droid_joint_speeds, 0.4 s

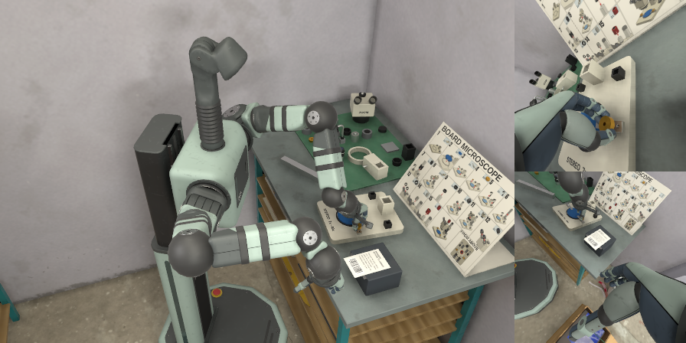R joints 162 57 27 107 63 -49 -74, 379 -307 253, -48 5 -88, 71 60 -35, 81, tips 13 -10 103, 18 89 104, 3 90 105, -11 90 102. L joints 117 -13 36 96 67 -14 73, 477 118 43, 0 1 -100, -38 -92 0, 17, tips 13 -24 104, 20 -54 106, 5 -54 105, -8 -34 53. Torso joints 705. Base. Camera 431 -1028 1209, -18 75 -64, 98 21 -4

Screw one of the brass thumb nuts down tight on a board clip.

[-0.01, -0.01, 0.00, 0.00, 0.00, 0.00, 0.00, 0.00, 0.000, 0.000, 0.000, 0.000, 0.000, 0.000, 0.000, 0.000, 0.000, 0.000, 0.000, 0.000, 0.28, 0.29, -0.22, 0.79, -0.76, 1.24, -1.17, 0.98, 0.000, 0.000, 0.000, 0.000, 0.000, 0.000, 0.000, 0.000, 0.000, 0.000, 0.000, -0.004, 0.000, 0.000, 0.000, 0.000]
